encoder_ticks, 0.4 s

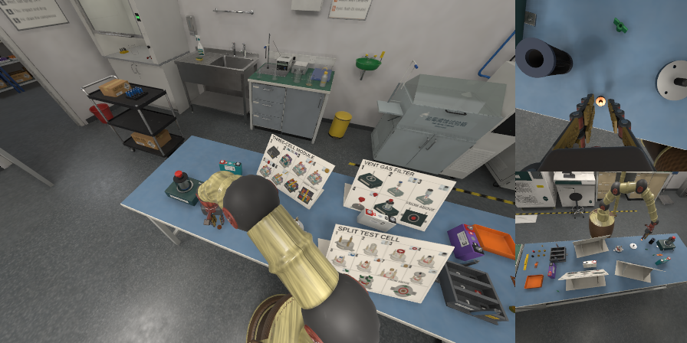R joints -54 28 34 78 0 40 44, 400 506 58, 0 0 -100, 18 -98 0, 28. Torso joints 279. Base. Camera 53 216 917, 65 15 -75, 22 -97 0
1434,2365,2433,2934,2044,2504,2547,28,279,0,0,2048

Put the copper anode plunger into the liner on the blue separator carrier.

1433,2385,2439,2925,2044,2487,2548,28,279,0,0,2048
